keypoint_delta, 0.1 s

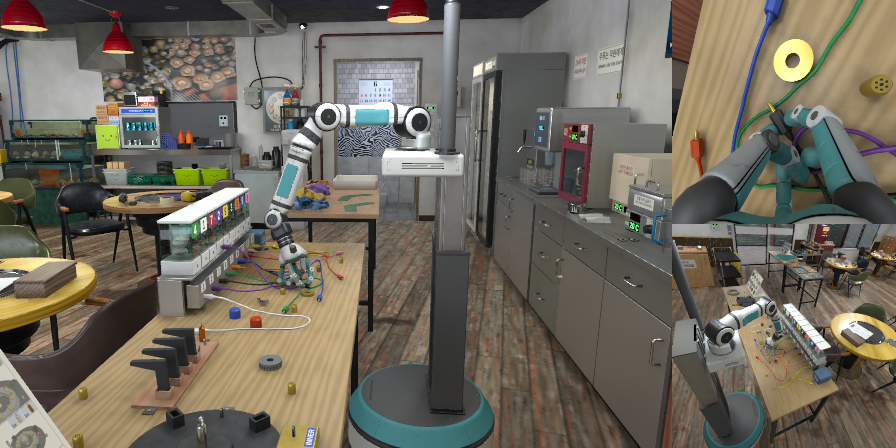R -116 587 1748, 40 86 -33, -66 52 54, 39, tips 0 28 100, 13 -4 145, 16 22 108, -16 22 108, -13 -4 145. Base. Camera 1418, 0 21 98, 100 1 0

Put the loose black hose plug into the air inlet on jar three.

R500495500498502504504497499t500500499i485505490m499500501r500500500l515505490
